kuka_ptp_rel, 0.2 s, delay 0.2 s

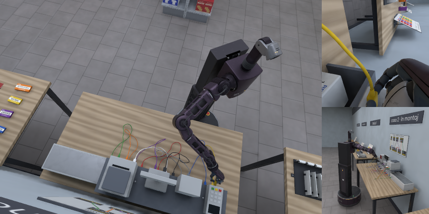R joints 46 74 -74 99 18 -20 5, 530 -366 967, 56 -45 -70, 63 78 1, 4, tips 16 26 91, 16 49 93, 5 38 53, -8 36 47, -18 35 43. Torso joints 771. Base. Camera 426 -771 2210, -36 23 -90, 43 90 6

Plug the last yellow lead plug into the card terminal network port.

PTP_REL {A1 0.09, A2 0.00, A3 -0.03, A4 -0.02, A5 0.09, A6 0.00, A7 -0.09}
GRIP(0.0)
